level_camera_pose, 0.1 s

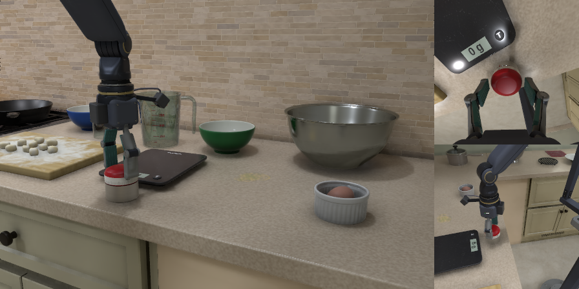R -182 245 762, 0 100 0, 64 0 -77, 69. Camera 305, 0 25 97, 100 0 0
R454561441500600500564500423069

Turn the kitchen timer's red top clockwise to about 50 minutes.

R454563441500600500564500423066
